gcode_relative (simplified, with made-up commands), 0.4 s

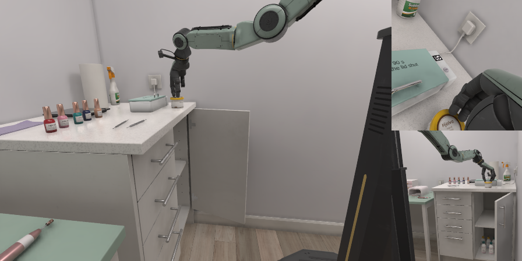R 397 685 459, 0 0 -100, 91 41 0, 36, tips 19 28 149, 31 83 150, 8 84 150, -14 48 80. Camera -554 433 527, 95 16 -26, 16 -99 -3

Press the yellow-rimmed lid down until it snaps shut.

G91 G1 X-0.1 Y-0.7 Z-14.8 A0.1 B0.3 C0.0 S35.9
